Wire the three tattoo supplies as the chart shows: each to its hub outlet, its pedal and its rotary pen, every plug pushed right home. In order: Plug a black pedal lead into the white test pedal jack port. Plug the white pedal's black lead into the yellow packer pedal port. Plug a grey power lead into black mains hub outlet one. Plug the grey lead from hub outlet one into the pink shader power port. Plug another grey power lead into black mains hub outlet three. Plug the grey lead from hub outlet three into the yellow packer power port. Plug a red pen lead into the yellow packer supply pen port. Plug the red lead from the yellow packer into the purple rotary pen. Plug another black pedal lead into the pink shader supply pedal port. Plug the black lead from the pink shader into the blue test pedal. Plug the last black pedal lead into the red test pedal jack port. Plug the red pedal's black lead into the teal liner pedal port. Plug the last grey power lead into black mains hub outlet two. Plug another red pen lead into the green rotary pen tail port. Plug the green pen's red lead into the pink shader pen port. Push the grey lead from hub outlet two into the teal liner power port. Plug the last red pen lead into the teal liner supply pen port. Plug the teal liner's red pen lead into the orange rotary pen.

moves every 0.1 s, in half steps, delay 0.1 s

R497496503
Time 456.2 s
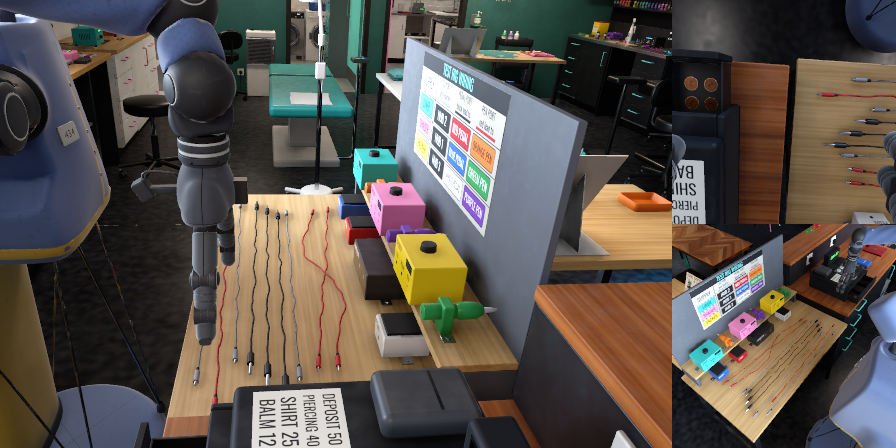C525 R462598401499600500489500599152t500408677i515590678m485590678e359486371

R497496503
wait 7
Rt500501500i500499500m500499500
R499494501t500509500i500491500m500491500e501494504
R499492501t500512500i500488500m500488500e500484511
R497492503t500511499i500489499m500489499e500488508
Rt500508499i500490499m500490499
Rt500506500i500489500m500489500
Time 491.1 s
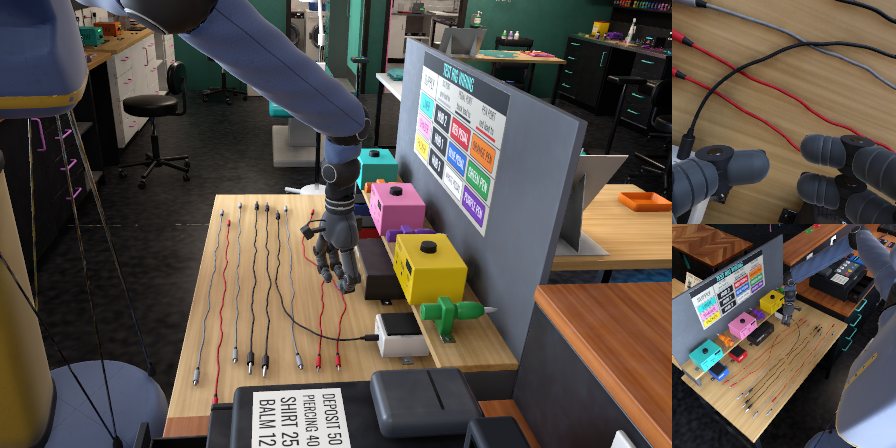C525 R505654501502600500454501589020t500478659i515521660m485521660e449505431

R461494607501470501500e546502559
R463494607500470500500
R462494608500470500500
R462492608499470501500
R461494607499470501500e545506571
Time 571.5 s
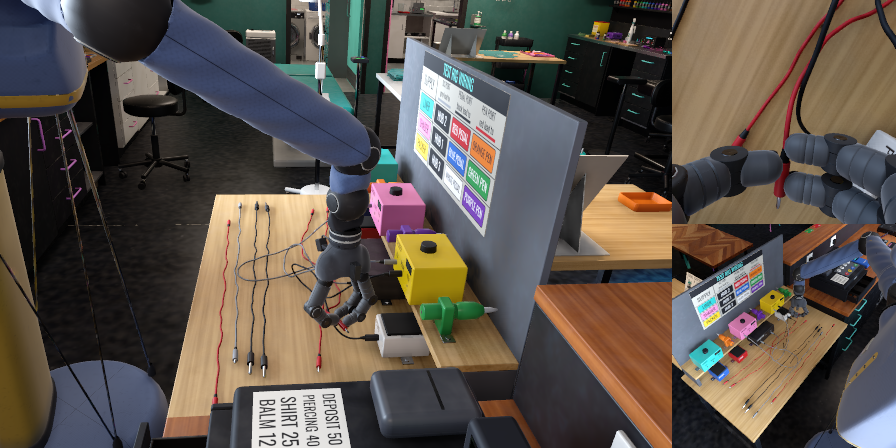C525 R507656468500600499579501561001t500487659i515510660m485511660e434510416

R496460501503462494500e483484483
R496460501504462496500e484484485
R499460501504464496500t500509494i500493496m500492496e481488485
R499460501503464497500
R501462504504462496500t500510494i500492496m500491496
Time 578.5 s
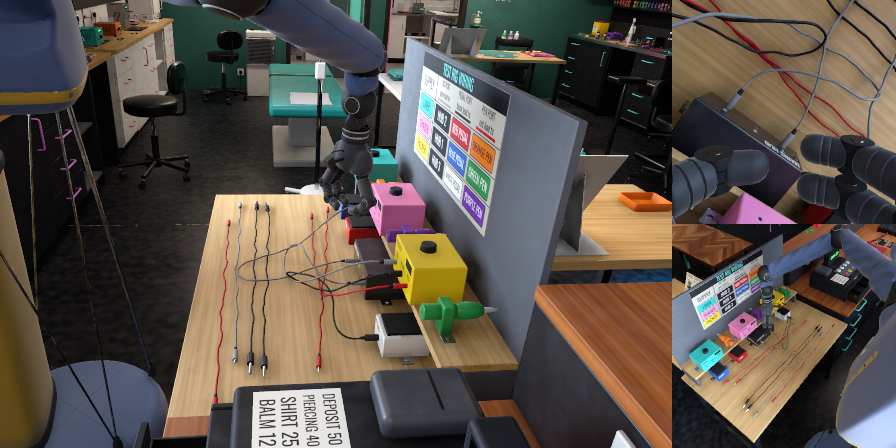C525 R509630547494600505429492570020t500478658i515521660m485521660e464501453

R472496607497474497500e541502579
R471496608499474499500e541500584
R471496608499474499500e538502587
R471496608497474497500e534504589
R471496608499474496500e533504593
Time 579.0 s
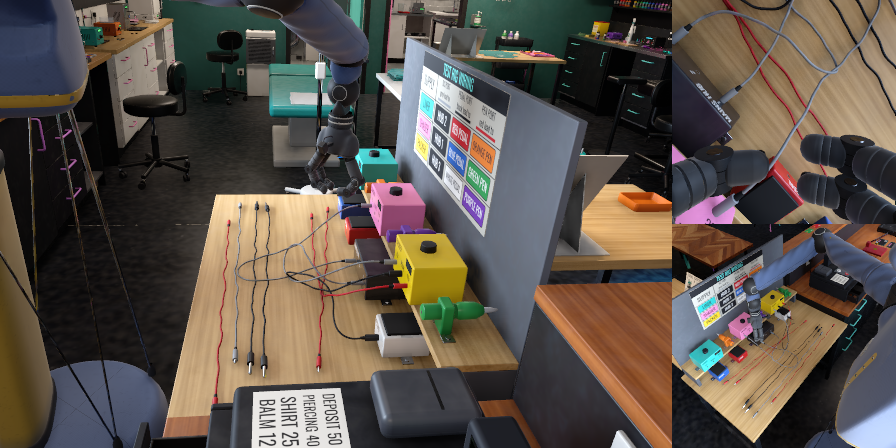C525 R502630573496600502415495553020t500478658i515521660m485521660e475501476

R469498607500474497500e528504591
R471498605500474497500
R472498604499474499500
R472500607497474497500
R472510604499474496500e513510599
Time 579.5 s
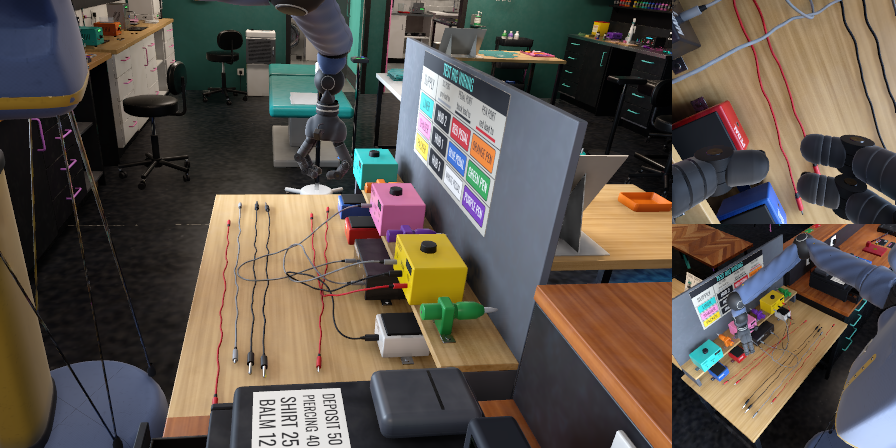C525 R494631604498600500404498528020t500478658i515521660m485521660e481502503

R472526598501474496500e509516595
R474546587500478497500
R477562572500482497500
R483572558500484497500
R485576544501488499500
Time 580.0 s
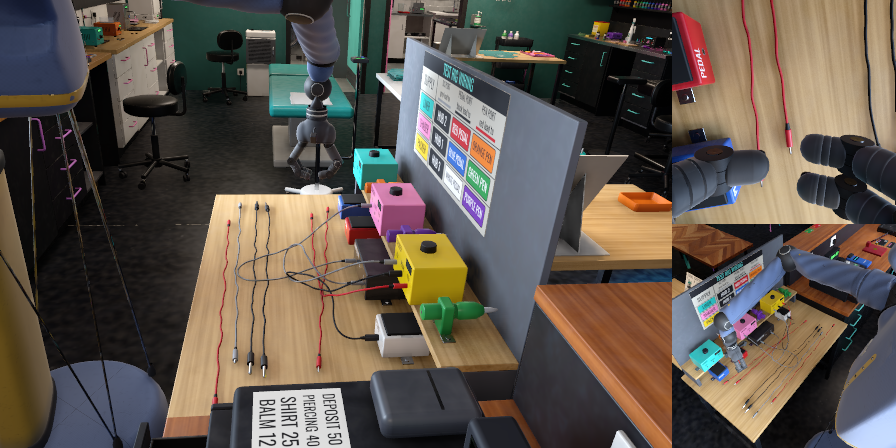C525 R489644623499600499401499511020t500478658i515521660m485521660e482510526

R489564531503492497500
R492546520503494497500
R494524509
hold
R497496503
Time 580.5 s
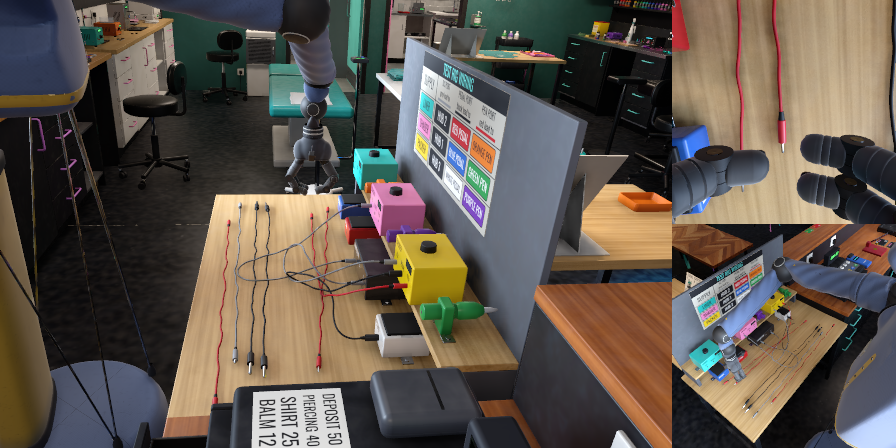C525 R488655628500600500400500506020t500478658i515521660m485521660e481518532

hold
R499500501t500501500
R499514499499496499500t500503500i500498499m500499500e499502507
R497532494499494499500t500502500m500498500
R500550492500490500500t500502499i500498499
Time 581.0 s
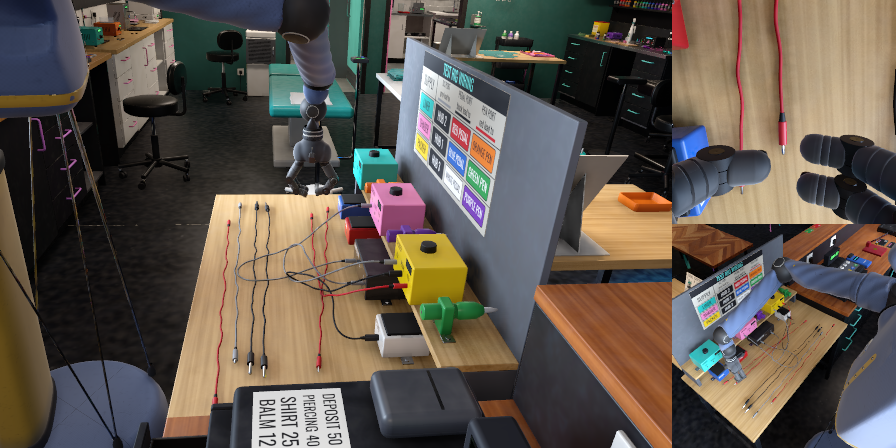C525 R488660627500600500400500503017t500480658i515519660m485519660e480519533

R501564487500488500500t500504499i500497499m500497499
R500564489501492499500t500505498i500496498m500496498
R499552496501494499500t500499501i500500501m500500501
R497538497m500501501
R497526500
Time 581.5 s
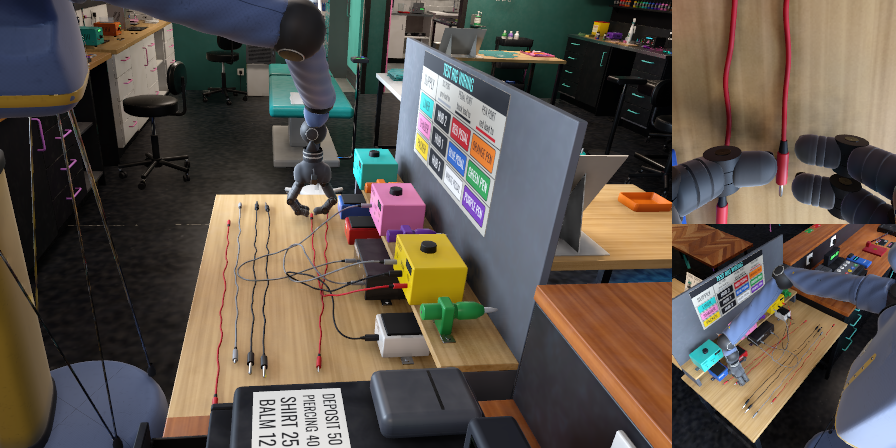C525 R488674625500600500400500497013t500482658i515518660m485518660e478528534

R497514500
hold
hold
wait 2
Rt500505500i500496500m500496500
Ri500495500m500495500
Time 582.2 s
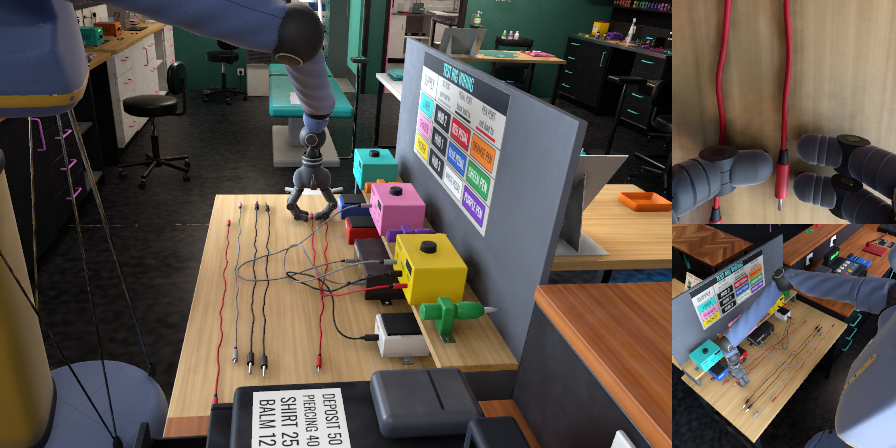C525 R488676625500600500400500497015t500480659i515518660m485518660e478529534

Rt500505500i500495500m500495500
Rt500504500i500495500m500495500
Rt500503500i500495500m500495500
Rt500498500i500495500m500499500
Ri500494500m500501500
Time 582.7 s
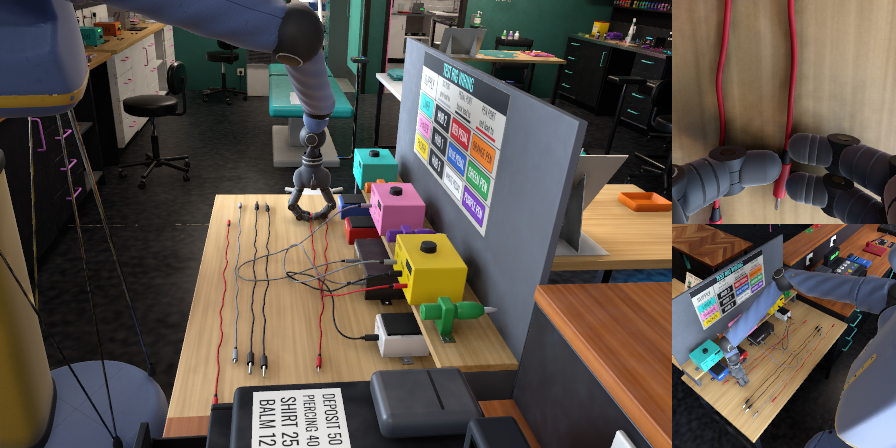C525 R488676625500600500400500497002t500487659i515511661m485512661e478529534

R499498501t500502498i500498498m500497498
R499496501t500505498i500499498
R499488501
R499474499500502500500
R498454490500508500500i500498499m500497499e507474484
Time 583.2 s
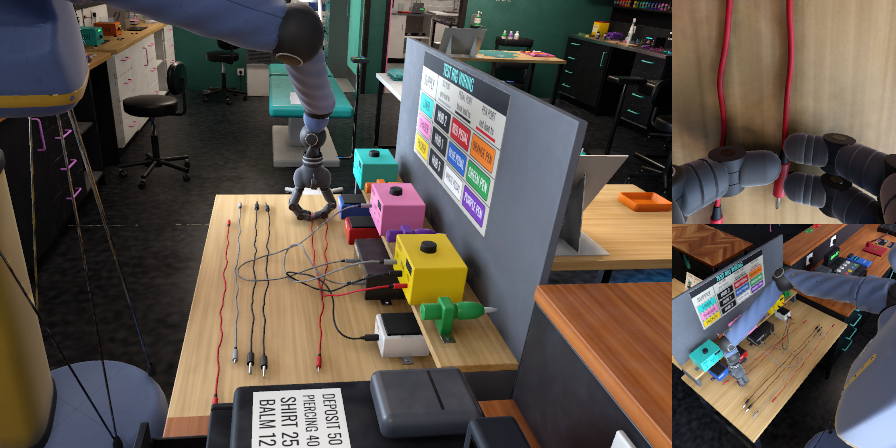C525 R488674625500600500400500497001t500486658i515509660m485511660e479528534

R500438480500518500500t500504498m500496499e509466470
R502418472500526500500i500497498m500496498e511460455
R504408462500532500500e509460439
R508408452501536501500t500506497i500496498m500495498e507456432
R509418442501538501500
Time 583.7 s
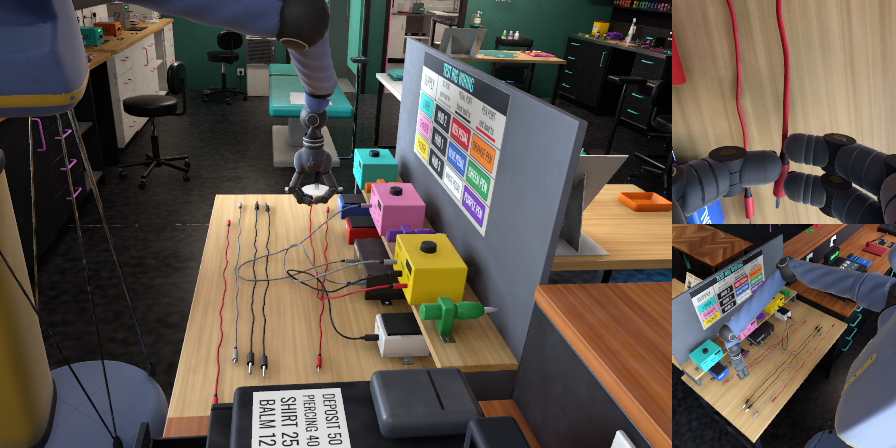C525 R490653616501600501402501522001t500487658i515509660m485511660e481516519

R512432431499538501500
R514446422499538501500t500507496i500495497m500493497
R514464411499538501500
R517474402501536501500t500508495i500494497e484488401
R518480398501536501500i500493497m500492496e480490400
